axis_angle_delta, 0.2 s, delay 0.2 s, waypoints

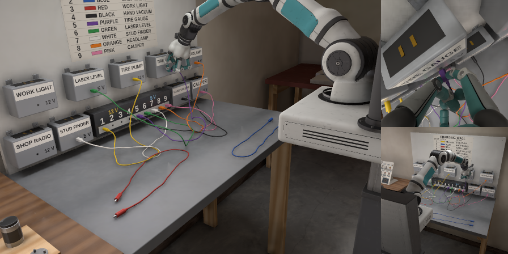R 863 -153 243, 56 0 -83, -83 -1 -56, 39, tips 0 28 99, 11 2 144, 16 22 109, -16 22 108, -14 2 146. Base. Camera -159 949 526, 60 -71 -36, -78 -63 -5

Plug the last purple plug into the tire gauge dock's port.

position: 0.4 0.1 0.2; rotation: 0.51 -0.73 0.46 0.3; gripper: 3.8; thumb: 0.0 0.0 0.1; index: -1.0 -0.3 -0.4; middle: 0.0 0.0 0.0; ring: 0.0 0.0 0.0; little: 1.1 -0.2 -0.5
base: 0.0 0.0 0.0
